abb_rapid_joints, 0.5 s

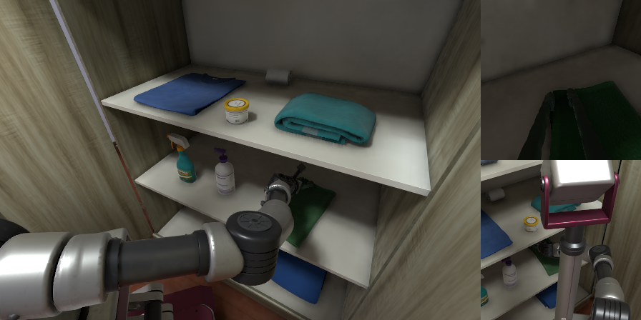R joints 5 102 70 65 21 -27 78, 780 381 24, 70 48 -53, 57 -82 1, 26. Torso joints 9. Camera 356 -238 693, 19 77 -61, 96 -26 -4
MoveAbsJ [5.3,102.0,69.6,65.5,21.1,-26.9,78.3], vmax, fine, tool0;
g_MoveTo 25.7;
Set_torso [9.2];

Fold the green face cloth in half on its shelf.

MoveAbsJ [5.5,101.9,69.7,65.8,21.0,-27.0,78.4], vmax, fine, tool0;
g_MoveTo 13.9;
